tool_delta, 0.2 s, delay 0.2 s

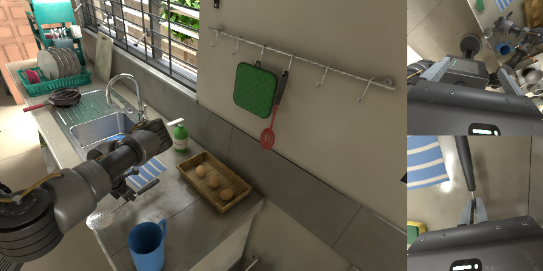R -268 847 671, 24 93 27, 75 0 -66, 8. L -502 112 516, 0 100 0, 100 0 -7, 110. Camera 916, 3 60 80, 100 -5 0

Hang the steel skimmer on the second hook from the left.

R558511402500503499492 L499500500
